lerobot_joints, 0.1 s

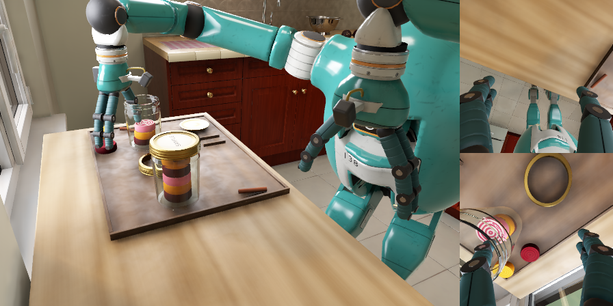R joints 114 89 -77 87 102 -95 -8, 539 -407 80, 0 -1 -100, 85 53 -1, 126, tips 0 -76 145, 12 74 147, -12 74 146. L joints 127 59 -70 105 -71 98 -13, 462 92 130, 0 0 -100, 0 -100 0, 126, tips 0 75 145, 12 -74 147, -12 -74 147. Torso joints 370. Base. Camera 857 243 363, -64 -63 -45, -71 71 2
{"right_j1.pos": 113.7, "right_j2.pos": 89.0, "right_j3.pos": -76.5, "right_j4.pos": 86.7, "right_j5.pos": 102.1, "right_j6.pos": -94.9, "right_j7.pos": -7.8, "right_grip.pos": 100, "right_thumb_x.pos": 0.0, "right_thumb_y.pos": -75.9, "right_thumb_z.pos": 145.0, "right_index_x.pos": 11.5, "right_index_y.pos": 74.0, "right_index_z.pos": 146.6, "right_middle_x.pos": -11.5, "right_middle_y.pos": 74.1, "right_middle_z.pos": 146.3, "left_j1.pos": 126.9, "left_j2.pos": 58.9, "left_j3.pos": -70.3, "left_j4.pos": 104.9, "left_j5.pos": -70.8, "left_j6.pos": 98.3, "left_j7.pos": -13.4, "left_grip.pos": 100, "left_thumb_x.pos": 0.0, "left_thumb_y.pos": 75.1, "left_thumb_z.pos": 145.4, "left_index_x.pos": 11.5, "left_index_y.pos": -74.0, "left_index_z.pos": 146.6, "left_middle_x.pos": -11.5, "left_middle_y.pos": -74.0, "left_middle_z.pos": 146.6, "t1.pos": 370.4, "forward.pos": 0.0, "left.pos": 0.0, "turn_left.pos": 0.0}

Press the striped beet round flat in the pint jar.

{"right_j1.pos": 113.4, "right_j2.pos": 89.2, "right_j3.pos": -76.5, "right_j4.pos": 87.1, "right_j5.pos": 102.1, "right_j6.pos": -94.3, "right_j7.pos": -7.8, "right_grip.pos": 100, "right_thumb_x.pos": 0.0, "right_thumb_y.pos": -74.8, "right_thumb_z.pos": 145.3, "right_index_x.pos": 11.5, "right_index_y.pos": 73.9, "right_index_z.pos": 146.7, "right_middle_x.pos": -11.5, "right_middle_y.pos": 74.0, "right_middle_z.pos": 146.4, "left_j1.pos": 126.9, "left_j2.pos": 58.9, "left_j3.pos": -70.3, "left_j4.pos": 104.8, "left_j5.pos": -70.8, "left_j6.pos": 98.4, "left_j7.pos": -13.4, "left_grip.pos": 100, "left_thumb_x.pos": 0.0, "left_thumb_y.pos": 75.1, "left_thumb_z.pos": 145.4, "left_index_x.pos": 11.5, "left_index_y.pos": -74.0, "left_index_z.pos": 146.6, "left_middle_x.pos": -11.5, "left_middle_y.pos": -74.0, "left_middle_z.pos": 146.6, "t1.pos": 370.4, "forward.pos": 0.0, "left.pos": 0.1, "turn_left.pos": 0.0}
